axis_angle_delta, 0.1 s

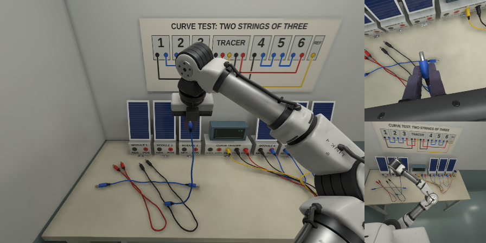R 702 -27 292, 35 0 -94, 0 -100 0, 14. Base. Head 0 30. Camera 261 0 563, 87 0 -50, 0 -100 0

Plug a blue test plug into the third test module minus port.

position: 3.6 0.5 -5.8; rotation: 0.09 0.99 -0.09 5.5; gripper: 0.0
base: 0.0 0.0 0.0
head: 0.1 0.1
